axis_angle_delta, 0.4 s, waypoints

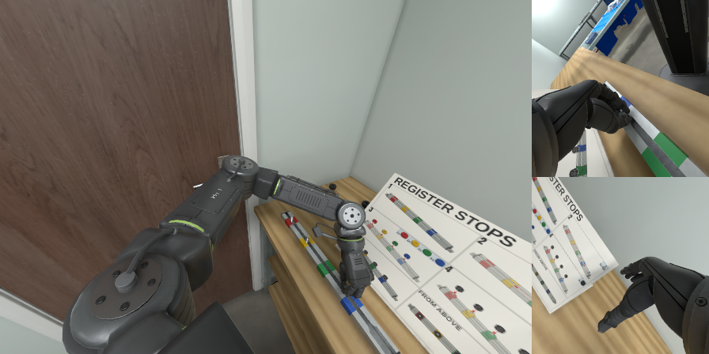R 436 -296 312, 0 0 -100, 100 0 0, 81, tips 13 -10 103, 18 89 104, 3 90 105, -11 90 102, -24 88 86. L 420 71 39, 0 -1 -100, 57 82 0, 1, tips 13 -32 104, 21 -45 105, 5 -45 105, -8 -35 48, -18 -35 44. Base. Camera 115 62 549, 58 59 -57, 71 -70 0

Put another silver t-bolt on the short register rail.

right position: 0.0 0.0 0.0; rotation: -0.90 -0.41 -0.13 0.1
left position: 2.3 6.4 0.0; rotation: 0.48 -0.06 0.87 0.6; gripper: 0.0; thumb: 0.1 -0.6 -0.2; index: -0.2 0.3 -0.1; middle: 0.0 0.3 -0.2; ring: 0.0 0.0 0.0; little: 0.1 0.1 0.1
base: 0.0 0.0 0.0
